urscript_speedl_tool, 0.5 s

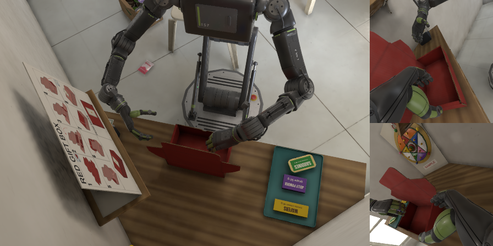R -259 1320 582, 96 26 -9, -15 20 -97, 80, tips 15 -1 124, 21 95 125, 4 94 126, -12 95 121, -28 96 107. L 22 1357 506, 1 100 0, 100 -1 -3, 65, tips 15 -7 124, 21 -87 126, 4 -87 125, -13 -87 121, -27 -90 109. Base. Camera 2315, -9 91 40, 100 9 0

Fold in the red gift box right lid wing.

speedl(in_tool([0.005, 0.098, -0.048, -0.01, -0.01, -0.02]), a=5) # right
rq_move(41) # right
set_thumb([0.000, 0.000, 0.000]) # right
set_index([0.000, 0.000, 0.000]) # right
set_middle([0.000, 0.000, 0.000]) # right
set_ring([0.000, 0.000, 0.000]) # right
set_little([0.000, 0.000, 0.000]) # right
speedl(in_tool([-0.004, -0.084, 0.002, 0.01, 0.00, -0.71]), a=5) # left
rq_move(43) # left
set_thumb([0.000, 0.010, 0.000]) # left
set_index([0.000, -0.009, -0.002]) # left
set_middle([0.000, -0.011, 0.000]) # left
set_ring([0.000, -0.011, 0.000]) # left
set_little([0.000, -0.008, -0.002]) # left
set_base([0.000, 0.000, 0.000])
